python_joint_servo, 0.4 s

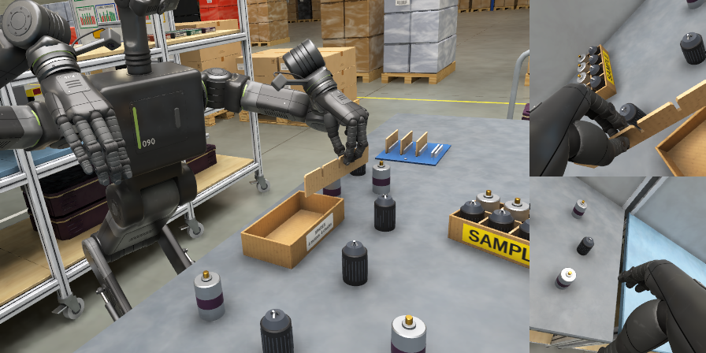R joints 122 62 -81 104 -96 89 -139, 497 -305 252, 0 1 -100, 100 0 0, 96, tips 15 -12 123, 21 106 124, 4 106 125, -13 107 122, -28 104 102. L joints 79 31 -47 102 44 -103 49, 571 161 142, 5 1 -100, -100 -6 -5, 0, tips 15 -40 124, 23 -53 126, 5 -54 126, -10 -43 56, -22 -42 51. Torso joints 218. Base. Camera 1139 -531 456, -72 59 -36, 66 75 -9
right.servo_j([2.123, 1.089, -1.418, 1.815, -1.671, 1.555, -2.422])
right.gripper.move(0.096)
right.move_thumb(0.015, -0.012, 0.123)
right.move_index(0.021, 0.106, 0.124)
right.move_middle(0.004, 0.106, 0.125)
right.move_ring(-0.013, 0.107, 0.122)
right.move_little(-0.028, 0.104, 0.102)
left.servo_j([1.384, 0.544, -0.820, 1.782, 0.761, -1.806, 0.861])
left.gripper.move(0.000)
left.move_thumb(0.015, -0.040, 0.124)
left.move_index(0.023, -0.053, 0.126)
left.move_middle(0.005, -0.054, 0.126)
left.move_ring(-0.010, -0.043, 0.056)
left.move_little(-0.022, -0.042, 0.051)
torso.move(0.218)
base.move(0.000, 0.000, 0.000)

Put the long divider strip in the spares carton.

right.servo_j([2.126, 1.088, -1.417, 1.813, -1.670, 1.558, -2.422])
left.servo_j([1.442, 0.385, -0.965, 1.799, 0.743, -1.836, 1.035])
left.move_thumb(0.018, -0.061, 0.116)
left.move_index(0.021, -0.042, 0.122)
left.move_middle(0.006, -0.043, 0.120)
left.move_little(-0.021, -0.041, 0.051)
torso.move(0.217)
